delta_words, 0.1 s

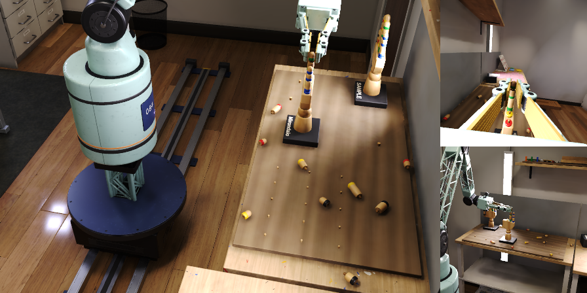R 242 636 1160, -21 12 -97, -98 0 21, 15. Base. Camera 917, 0 64 77, 100 0 0

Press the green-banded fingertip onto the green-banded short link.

R close 14 B500500500
